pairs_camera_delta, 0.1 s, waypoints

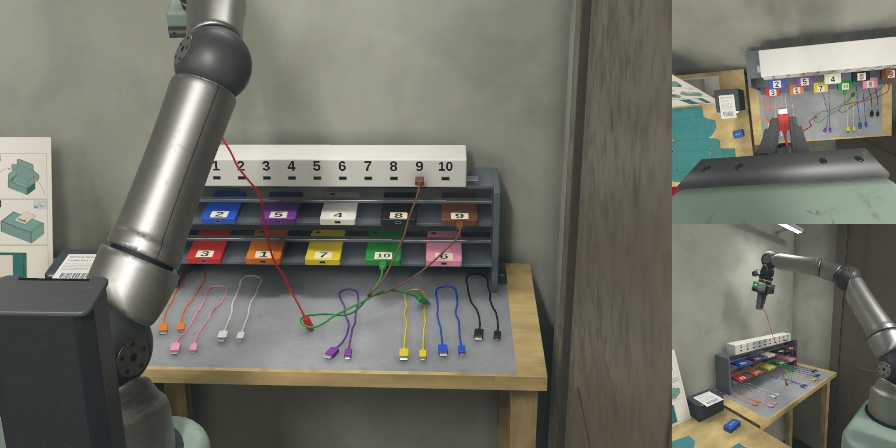R -209 -260 1875, 5 75 65, 100 1 -9, 15. Camera 978, -3 -91 -40

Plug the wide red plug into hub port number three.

position x=+1 y=+32 z=+21 rotation rx=+0.5 ry=+0.0 rz=+0.0 grip=-15
